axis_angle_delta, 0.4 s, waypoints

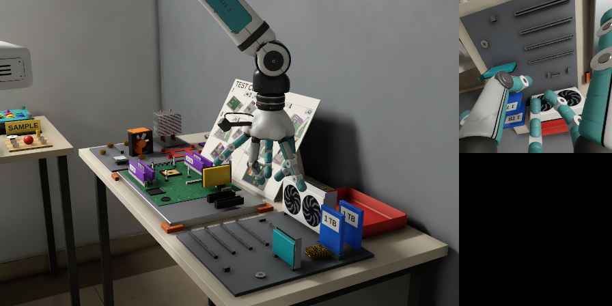R 562 -366 167, 0 2 -100, 98 22 0, 29, tips 0 -22 147, 113 -37 129, 13 18 147, -13 18 147, -111 -36 131. Base. Camera -169 -1200 555, 58 76 -29, 80 -60 0

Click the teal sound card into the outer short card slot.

position: -2.7 -9.0 -3.2; rotation: -0.04 -0.03 -1.00 19.1; gripper: 2.8; thumb: 0.0 0.1 -0.1; index: 0.0 0.0 0.0; middle: -0.1 0.0 0.0; ring: 0.1 0.0 -0.1; little: -0.3 -0.1 -0.3
base: 0.0 0.0 0.0
